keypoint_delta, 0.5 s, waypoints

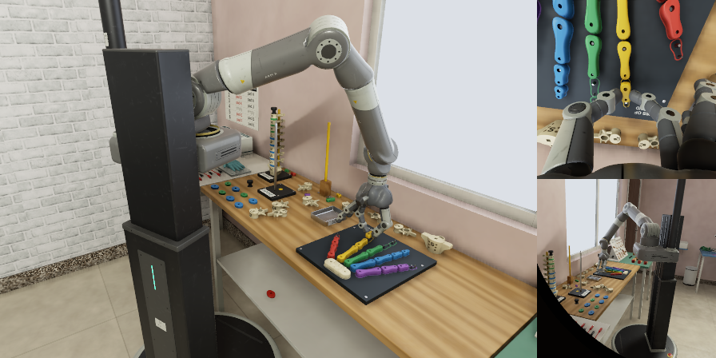R 349 593 1020, 0 100 0, -64 0 77, 9, tips 0 -19 176, 30 113 166, 0 14 178, -30 114 165. Base. Camera 644, 0 37 93, 100 0 0

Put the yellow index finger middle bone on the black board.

R499505499498500509509500495t500502499i500500500m500497499r500500500 B500500500
